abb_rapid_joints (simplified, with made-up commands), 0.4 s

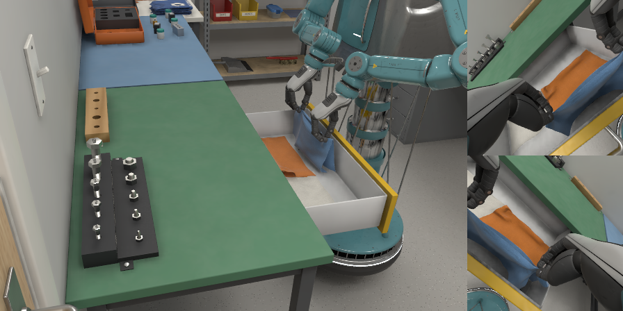R joints 29 2 -76 99 -1 -97 76, 305 61 810, -20 0 -98, 98 -1 -20, 0, tips 16 41 123, 22 56 125, 4 54 124. L joints 16 61 -58 128 15 -68 69, 305 249 809, -20 0 -98, -98 0 20, 0, tips 16 -42 122, 21 -55 124, 4 -53 124. Torso joints 363. Base. Camera 873 1246 1430, -24 -81 -53, -96 26 4
T_ROB_R: MoveAbsJ [28.9,2.0,-75.5,98.9,-1.0,-97.2,75.9], v10, fine, tool0;
T_ROB_R: g_MoveTo 0.0;
T_ROB_R: Set_thumb [15.6,41.5,123.1];
T_ROB_R: Set_index [21.8,55.6,124.8];
T_ROB_R: Set_middle [4.3,53.7,124.2];
T_ROB_L: MoveAbsJ [16.3,60.6,-58.4,127.5,14.9,-67.6,68.9], v10, fine, tool0;
T_ROB_L: g_MoveTo 0.0;
T_ROB_L: Set_thumb [15.9,-42.3,122.1];
T_ROB_L: Set_index [21.0,-55.1,124.3];
T_ROB_L: Set_middle [3.9,-53.4,124.0];
Set_torso [362.7];
Set_base [0.0,0.0,0.0];

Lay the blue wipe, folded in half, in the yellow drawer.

T_ROB_R: MoveAbsJ [29.0,1.9,-75.3,96.7,-0.9,-95.0,75.6], v30, fine, tool0;
T_ROB_R: Set_thumb [16.4,50.4,119.9];
T_ROB_R: Set_index [20.9,48.1,121.9];
T_ROB_R: Set_middle [4.5,52.3,123.7];
T_ROB_L: MoveAbsJ [16.6,59.4,-58.5,125.1,14.9,-66.5,68.1], v30, fine, tool0;
T_ROB_L: Set_thumb [16.8,-47.9,120.6];
T_ROB_L: Set_index [20.5,-49.4,122.2];
T_ROB_L: Set_middle [4.0,-52.4,123.6];
